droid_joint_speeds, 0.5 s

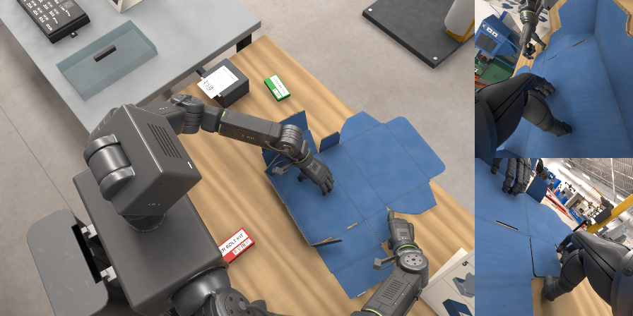R joints 41 32 -55 51 113 -39 -78, 598 -188 807, 17 23 -96, 55 79 29, 31, tips 11 9 91, 13 69 91, 5 37 63, -8 33 55, -18 33 50. L joints 35 27 -60 85 -124 48 160, 491 37 814, 2 -1 -100, -46 89 -1, 68, tips 12 1 104, 18 -80 105, 3 -80 105, -10 -80 102, -23 -81 89. Torso joints 801. Base. Camera 84 -303 2034, 19 40 -90, 86 -51 -4

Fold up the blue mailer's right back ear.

[0.02, 0.02, -0.04, -0.06, 0.12, -0.02, -0.10, 0.65, 0.004, 0.003, -0.002, 0.000, 0.000, 0.000, 0.000, 0.000, 0.000, 0.000, 0.000, 0.000, 0.000, 0.000, 0.000, 0.00, 0.00, 0.00, 0.00, 0.00, 0.00, 0.00, 0.07, -0.001, -0.002, 0.001, 0.000, 0.000, 0.000, 0.003, 0.002, 0.001, 0.000, 0.000, 0.000, 0.000, 0.000, 0.000, 0.001, 0.000, 0.000, 0.000]
